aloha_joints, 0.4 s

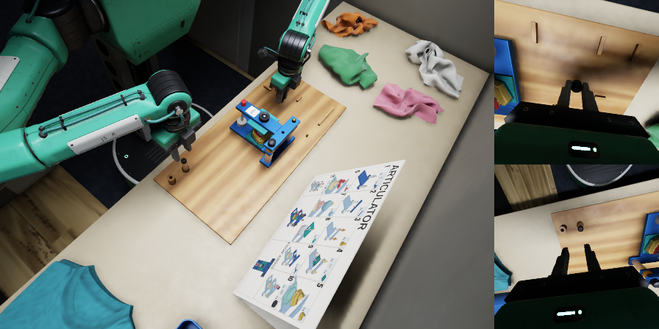R joints 89 59 -83 127 93 -95 68, 455 -249 951, 0 -1 -100, 0 100 -1, 31. L joints 92 43 -104 117 85 -79 75, 496 163 850, 0 0 -100, 0 100 0, 21. Torso joints 565. Base. Camera 805 -487 1612, -26 42 -87, 77 63 7
[1.608, 0.743, -1.809, 2.043, 1.491, -1.372, 1.310, 0.19, 1.552, 1.024, -1.450, 2.211, 1.615, -1.667, 1.192, 0.28, 0.565, 0.000, 0.000, 0.000]

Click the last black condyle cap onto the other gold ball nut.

[1.695, 0.589, -1.735, 1.862, 1.637, -1.454, 1.264, 0.00, 1.552, 1.024, -1.450, 2.211, 1.615, -1.666, 1.192, 0.28, 0.566, 0.000, 0.000, 0.000]
